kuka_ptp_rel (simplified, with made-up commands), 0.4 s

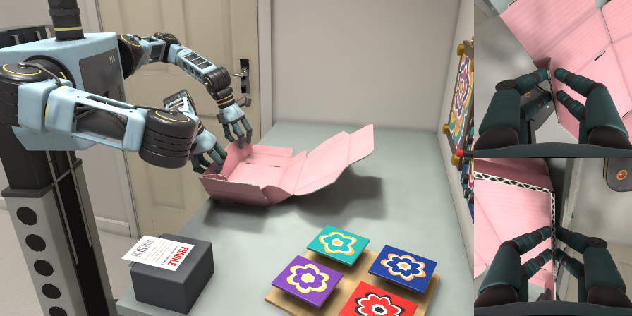R joints 73 5 -98 110 -131 85 117, 350 99 51, 34 14 -93, -93 19 -31, 0, tips 18 -8 129, 19 6 128, -19 7 129, -19 -7 129. L joints 56 87 -76 132 -118 60 5, 406 301 60, 33 -7 -94, 64 -72 28, 4, tips 18 9 129, 19 -11 130, -19 -8 129, -19 12 130. Torso joints 696. Base. Camera 550 -852 517, -13 91 -40, 99 12 -5

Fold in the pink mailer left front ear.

L: PTP_REL {A1 -0.89, A2 -2.00, A3 0.19, A4 2.25, A5 -7.07, A6 -0.83, A7 -24.98}
L: GRIP(9.6)
L: SET_thumb({thumb_x 0.0, thumb_y 3.0, thumb_z 1.4})
L: SET_index({index_x 0.0, index_y -5.8, index_z 2.5})
L: SET_middle({middle_x 0.0, middle_y -5.4, middle_z 3.3})
L: SET_ring({ring_x 0.0, ring_y 5.1, ring_z 2.4})
